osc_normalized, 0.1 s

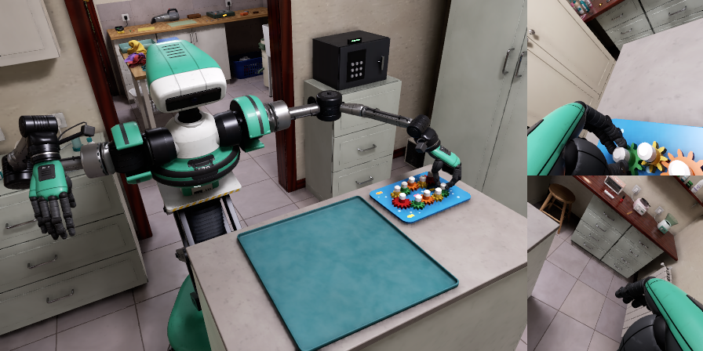R 359 -381 1148, 0 -1 -100, 100 -8 0, 96, tips 15 -12 123, 21 106 124, 4 106 125, -13 107 122, -28 104 102. L 464 725 927, 1 0 -100, -75 -67 -1, 12, tips 14 -32 124, 24 -59 125, 7 -59 125, -10 -42 58, -21 -41 53. Base. Camera 1209 -226 1665, -79 32 -52, 41 91 -7

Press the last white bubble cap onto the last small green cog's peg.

[0.000, 0.000, 0.000, 0.000, 0.000, 0.000, -1.00, 0.000, 0.000, 0.000, 0.000, 0.000, 0.000, 0.000, 0.000, 0.000, 0.000, 0.000, 0.000, 0.000, 0.000, 0.000, -0.003, 0.001, -0.021, 0.000, 0.000, 0.000, 1.00, 0.002, -0.013, -0.006, -0.003, 0.007, -0.004, 0.000, 0.007, -0.003, 0.000, 0.000, 0.000, -0.003, -0.005, -0.008, 0.000, 0.000, 0.000]
